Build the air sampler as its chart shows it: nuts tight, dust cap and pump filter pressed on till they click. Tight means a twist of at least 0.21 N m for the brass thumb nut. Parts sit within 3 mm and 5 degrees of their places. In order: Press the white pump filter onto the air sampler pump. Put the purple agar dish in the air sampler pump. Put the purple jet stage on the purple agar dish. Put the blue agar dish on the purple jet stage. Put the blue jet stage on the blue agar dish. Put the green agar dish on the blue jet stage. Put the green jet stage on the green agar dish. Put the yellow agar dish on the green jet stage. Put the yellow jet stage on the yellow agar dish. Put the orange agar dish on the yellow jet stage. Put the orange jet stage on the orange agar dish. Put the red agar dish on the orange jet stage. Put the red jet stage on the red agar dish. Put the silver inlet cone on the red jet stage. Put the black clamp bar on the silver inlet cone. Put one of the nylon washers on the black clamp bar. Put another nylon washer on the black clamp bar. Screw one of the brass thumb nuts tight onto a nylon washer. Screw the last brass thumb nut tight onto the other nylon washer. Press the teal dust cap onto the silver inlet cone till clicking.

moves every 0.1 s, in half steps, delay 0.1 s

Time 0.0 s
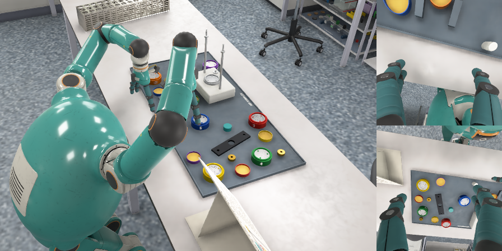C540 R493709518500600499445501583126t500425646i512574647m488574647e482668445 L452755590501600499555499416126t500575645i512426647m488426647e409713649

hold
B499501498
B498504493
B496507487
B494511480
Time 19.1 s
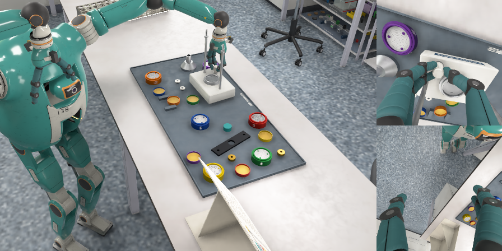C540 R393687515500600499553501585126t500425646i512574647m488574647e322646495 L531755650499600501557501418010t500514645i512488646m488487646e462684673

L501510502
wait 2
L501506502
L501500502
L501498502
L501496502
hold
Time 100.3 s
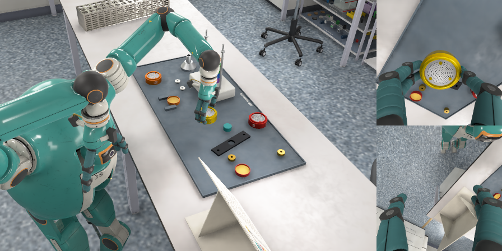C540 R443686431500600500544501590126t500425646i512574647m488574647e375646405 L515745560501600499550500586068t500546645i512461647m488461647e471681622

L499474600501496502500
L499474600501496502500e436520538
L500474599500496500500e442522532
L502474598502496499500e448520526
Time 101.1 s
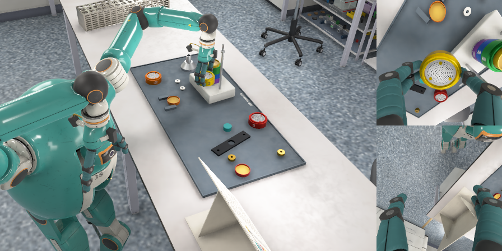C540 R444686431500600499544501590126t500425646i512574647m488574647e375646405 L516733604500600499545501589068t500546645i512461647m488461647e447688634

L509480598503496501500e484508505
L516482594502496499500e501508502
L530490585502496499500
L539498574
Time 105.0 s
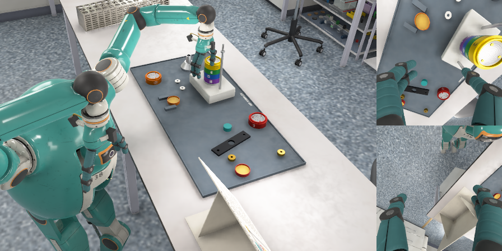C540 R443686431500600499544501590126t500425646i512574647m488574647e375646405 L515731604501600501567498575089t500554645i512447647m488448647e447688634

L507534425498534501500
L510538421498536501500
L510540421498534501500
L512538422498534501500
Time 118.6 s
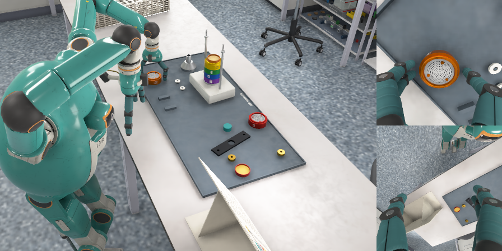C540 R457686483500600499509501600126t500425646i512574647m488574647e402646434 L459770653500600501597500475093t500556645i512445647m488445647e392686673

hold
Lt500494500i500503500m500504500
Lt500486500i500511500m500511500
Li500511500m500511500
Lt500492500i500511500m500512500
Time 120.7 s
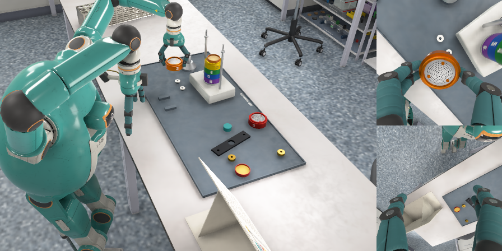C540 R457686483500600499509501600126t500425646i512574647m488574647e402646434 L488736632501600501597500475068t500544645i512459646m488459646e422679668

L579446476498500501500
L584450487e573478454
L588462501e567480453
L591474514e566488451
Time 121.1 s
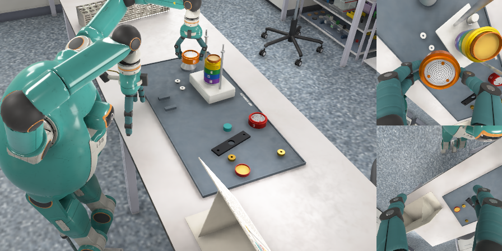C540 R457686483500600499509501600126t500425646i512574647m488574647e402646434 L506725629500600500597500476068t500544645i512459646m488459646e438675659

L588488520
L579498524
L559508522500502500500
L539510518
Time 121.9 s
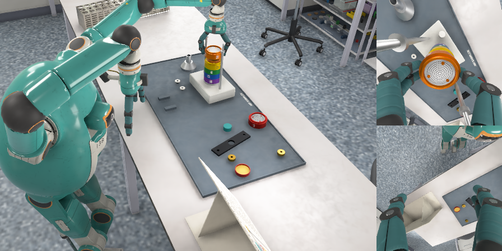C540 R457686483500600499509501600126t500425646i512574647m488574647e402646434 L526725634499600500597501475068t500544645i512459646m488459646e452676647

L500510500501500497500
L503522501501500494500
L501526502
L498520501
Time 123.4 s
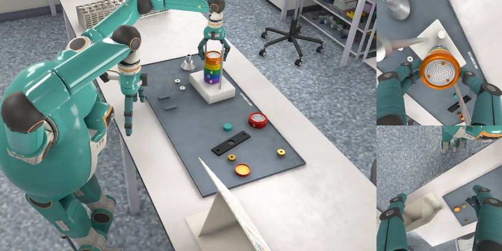C540 R457687483500600499509501600126t500425646i512574647m488574647e402646434 L526731634502600501597499475072t500547645i512457647m488457647e451678650

L501468497500498500500t500508500i500491500m500491500
L505460490500496500500t500508500i500491500m500491500
L512460481500494500500t500504500
L525468461498488501500
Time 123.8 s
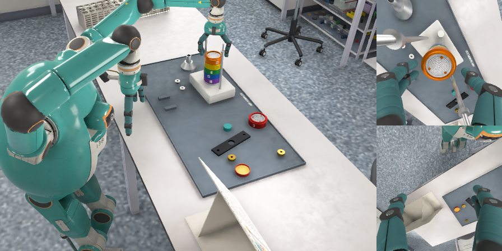C540 R457686483500600499509501600126t500425646i512574647m488574647e402646434 L527724632502600500597498477089t500554646i512449647m488449647e453676647

L537478439499484503500
L539490423501480502500
L534502411502476499500e538496441
L519514406500474500500e528494450
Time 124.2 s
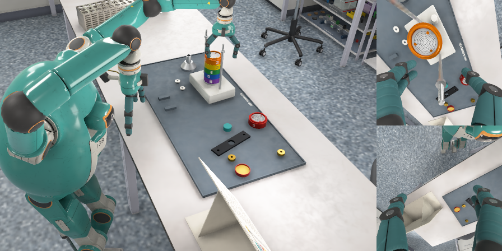C540 R457686483500600499509501600126t500425646i512574647m488574647e402646434 L535721616501600501600499492089t500554646i512448647m488448647e462675634

L505522407500470500500
L494530419500468500500
L486534433500466500500
L479546452500466500500
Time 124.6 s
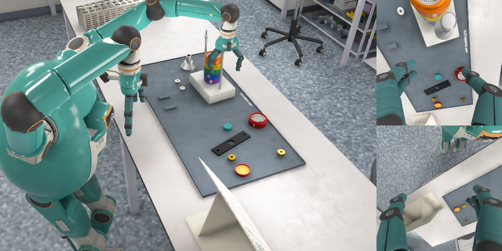C540 R457687483500600499509501600126t500425646i512574647m488574647e402646434 L534727598501600501599499516089t500554646i512448647m488448647e465675628

L475558468500466500500
L473566484498466501500
L473566491498466501500
L478550495500474500500
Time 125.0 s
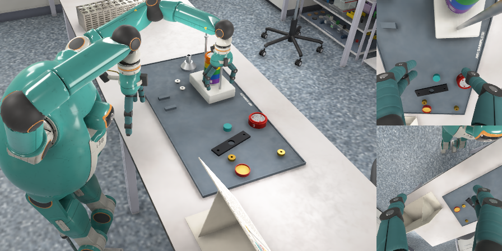C540 R457686483500600499509501600126t500425646i512574647m488574647e402646434 L528741593500600500591500541089t500554646i512448647m488448647e464678632

L485532498500482500500
L493516500
hold
L500500500
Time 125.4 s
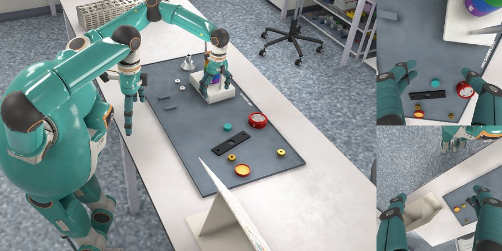C540 R457686483500600499509501600126t500425646i512574647m488574647e402646434 L526745593500600500588500548089t500554646i512448647m488448647e464679634

hold
B500500499
B502498491
B504494476
B507490459
B510487446
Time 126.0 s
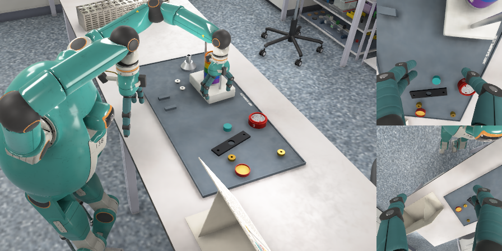C540 R455686478500600499514501599126t500425646i512574647m488574647e397646430 L530745585500600500590500544089t500554646i512448647m488448647e471679626

B511486438
B511485434
B511485435
B510486441
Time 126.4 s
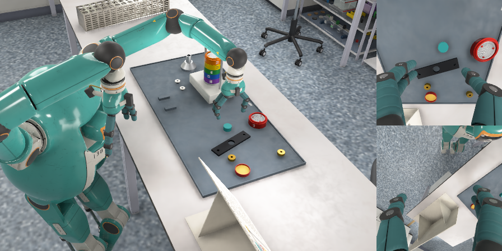C540 R446686458500600499533501594126t500425646i512574647m488574647e379646422 L540745548500600500597500526089t500554646i512448647m488448647e491679599

B508489452
B506492466
B503496482
hold
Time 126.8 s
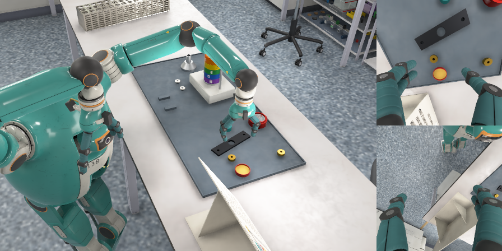C540 R438687445500600500545500589126t500425646i512574647m488574647e369646419 L542745522500600501599500513089t500554646i512448647m488448647e499679583

hold
hold
hold
hold
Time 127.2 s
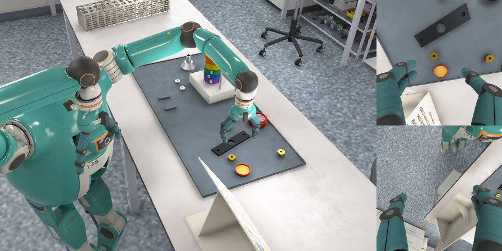C540 R437686446500600499545501589126t500425646i512574647m488574647e369646419 L542745522500600500599500513089t500554646i512448647m488448647e499679584

hold
hold
L500500500t500498500i500501500m500501500
L501506494500496500500t500493500i500505500m500505500
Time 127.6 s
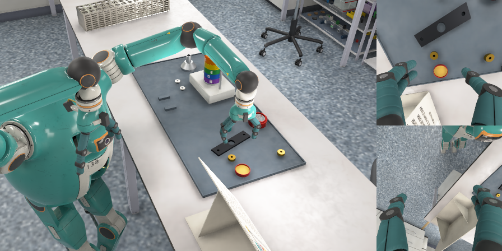C540 R437686445500600499545501589126t500425646i512574647m488574647e369646419 L542745522500600500599500513089t500554646i512448647m488448647e499679583

L503512486500490500500t500494500
L507522477500482500500t500496500i500505500m500505500
L508528471500478500500i500505500m500505500
L509534466500474500500
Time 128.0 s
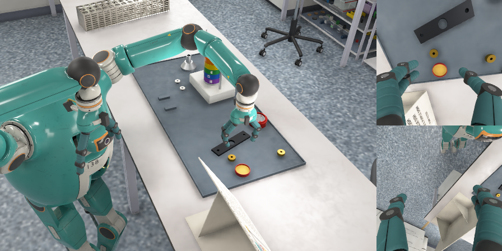C540 R437686445500600499545501589126t500425646i512574647m488574647e369646419 L543749518500600500598500522078t500548646i512452647m488453647e501681579

L511536460500470500500t500499500
L509536461500472500500t500497500
L508532467500474500500t500499500i500502500m500502500
L506522475500480500500t500494500i500507500m500507500
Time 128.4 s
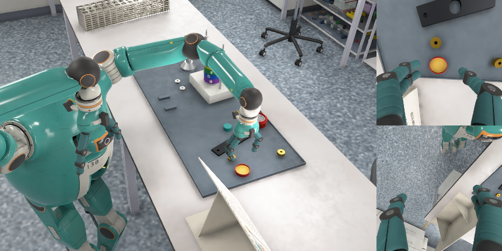C540 R437686445500600499545501589126t500425646i512574647m488574647e369646419 L545756510500600500591500542074t500546646i512455647m488456647e502686569

L505514485500488500500t500499500i500502500m500502500
L503508493i500499500m500499500
hold
hold
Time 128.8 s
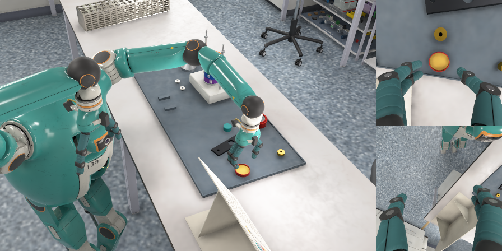C540 R437686445500600499545501589126t500425646i512574647m488574647e369646419 L546759507500600500587500549070t500545646i512458647m488458647e503687567

hold
L500516500499498498500
L500532500498498497500
L498542501498500497500
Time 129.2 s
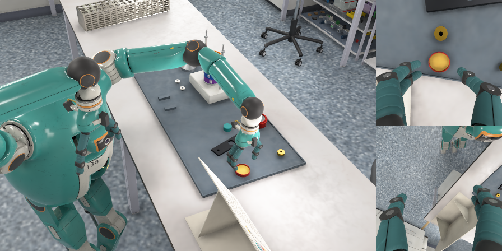C540 R437686445500600499545501589126t500425646i512574647m488574647e369646419 L546763507501600499587500550071t500545646i512456647m488457647e503688567

L500540500
L500534500
L500522500
L500510500
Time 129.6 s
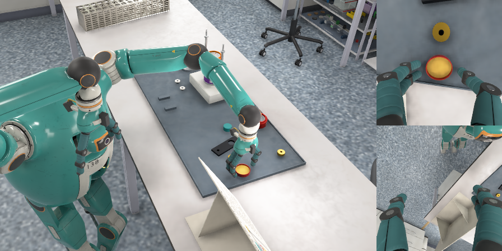C540 R437686445500600499545501589126t500425646i512574647m488574647e369646419 L546770507502600499587499549071t500545646i512456647m488457647e503692567

hold
L500500500
hold
Lt500496500i500504500m500504500
L501500502t500488500i500512500m500512500
hold
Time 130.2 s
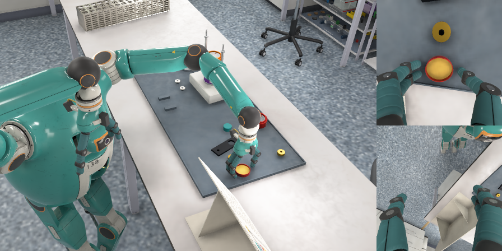C540 R437686445500600499545501589126t500425646i512574647m488574647e369646419 L546770507502600499587499549064t500541646i512460647m488460647e504692568

Lt500488500i500512500m500512500
Lt500498500i500502500m500502500
Lt500495499i500503499m500504499
Lt500493498i500504499m500504499
Lm500505499
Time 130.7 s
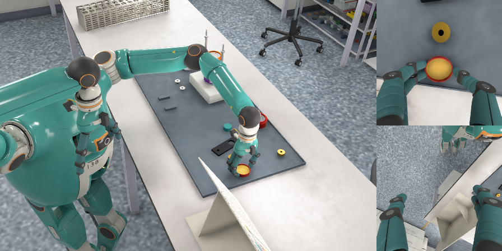C540 R437686445500600499545501589126t500425646i512574647m488574647e369646419 L546770507502600499587499549049t500533646i512468647m488467647e504692568

L498498501t500493499i500505499m500506499
L497486507i500506499
L494468518502498499500
L486450537500496500500
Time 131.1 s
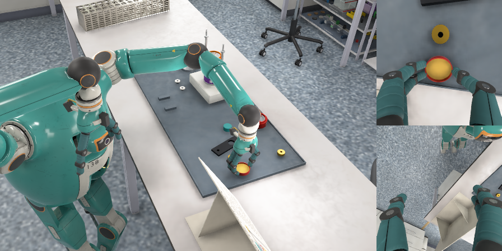C540 R438686445500600499545501589126t500425646i512574647m488574647e369646419 L546767509502600499587499550048t500533646i512468646m488468647e503690570

L479438558500496500500
L474440575500494500500
L469448586501494502500
L467456591501494502500e469466590
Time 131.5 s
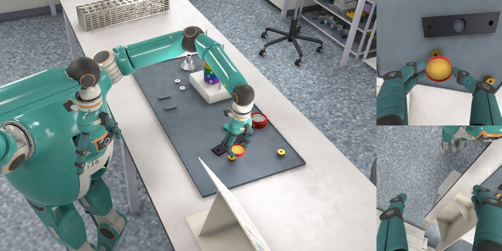C540 R437686445500600500545501589126t500425646i512574647m488574647e369646419 L540754525502600499584499554048t500533646i512468646m488468647e499681588

L467460594501492502500e462470590
L467464594501492502500
L467464594501492502500
L467466594501490502500
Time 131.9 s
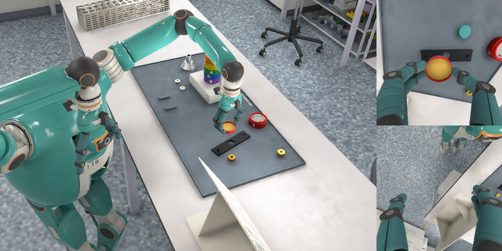C540 R437686445500600500545501589126t500425646i512574647m488574647e369646420 L533746546502600499581499559048t500533646i512468646m488468647e490676608

L470464595501490502500
L470464595501490502500
L470466595501490502500
L470466595501490502500
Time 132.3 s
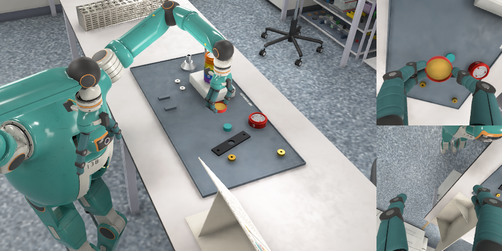C540 R437686445500600500545501589126t500425646i512574647m488574647e369646420 L526738567502600499576499565048t500533646i512468646m488468647e477677625

L470464595501490502500
L471466596501488502500
L471466596501486502500
L473466597501486502500
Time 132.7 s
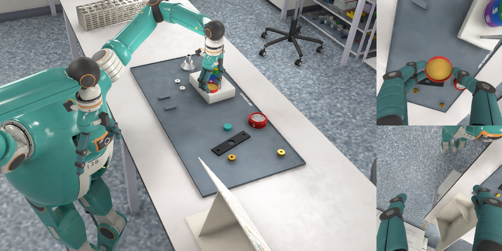C540 R437686445500600500545501589126t500425646i512574647m488574647e369646420 L519731588501600499570500571048t500533646i512468646m488468647e463682638

L478466596500488500500e447530536
L484468595501490502500e454528529
L492468592e465520520
L510470591501504502500e482506509
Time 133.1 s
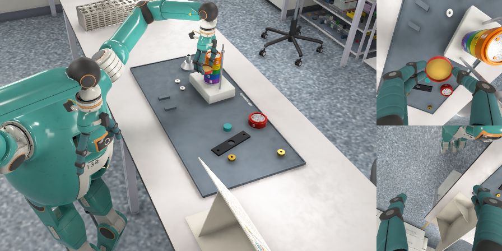C540 R437686445500600499545501589126t500425646i512574647m488574647e369646419 L516723609501600499565500576048t500533646i512468646m488468647e452687645

L528478591503512501500e498502501
L538486587502518499500
L541496581500518500500
L535500563502514499500
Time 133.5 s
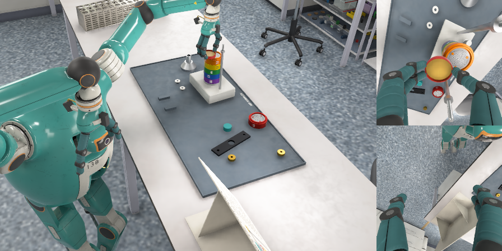C540 R437686445500600499545501589126t500425646i512574647m488574647e369646419 L523720628500600499573501569048t500533646i512468646m488468647e453687644

L525502543502510499500
L513502520502506499500
hold
L500500500
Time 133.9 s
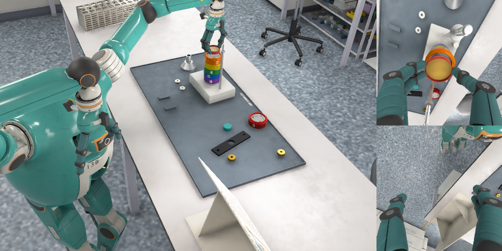C540 R437686445500600499545501589126t500425646i512574647m488574647e369646419 L526720634500600499576500565048t500533646i512468646m488468647e455686643

hold
L501502502
L503510501
L503518501501500497500
L501518502
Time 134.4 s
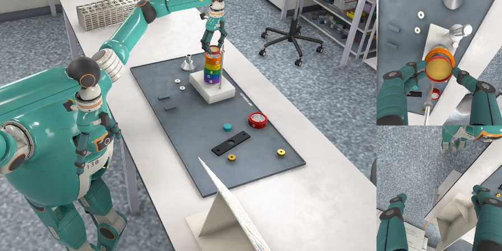C540 R437686445500600499545501589126t500425646i512574647m488574647e369646419 L526722634501600500576500565048t500533646i512468646m488468647e454686644

L498512501
L500508500
L500506500
L500506500
